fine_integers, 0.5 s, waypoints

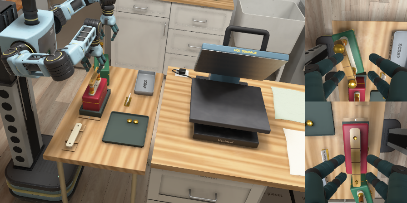R 359 -45 238, 0 0 -100, -100 1 0, 36, tips 19 -26 131, 19 26 131, -19 26 131, -19 -26 131. L 353 270 254, 0 0 -100, 100 0 0, 44, tips 19 30 131, 19 -30 131, -19 -30 131, -19 30 131. Base. Camera 736 -1334 1090, -4 79 -61, 99 12 9
35874,-4509,23846,22096,-22299,-45,3620,1894,-2643,13098,1857,2597,13115,-1857,2565,13071,-1857,-2592,13087,35291,26969,25385,22226,22190,-42,4370,1856,3011,13103,1857,-2980,13139,-1857,-2980,13139,-1857,3014,13137,0,0,0

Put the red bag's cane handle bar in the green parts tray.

35858,-3436,19387,22240,-22235,23,3674,1899,-2644,13098,1857,2639,13143,-1857,2601,13078,-1857,-2559,13094,35279,26976,25390,22226,22190,-41,4380,1856,3046,13148,1857,-2969,13145,-1857,-2969,13145,-1857,3098,13147,-7,4,1
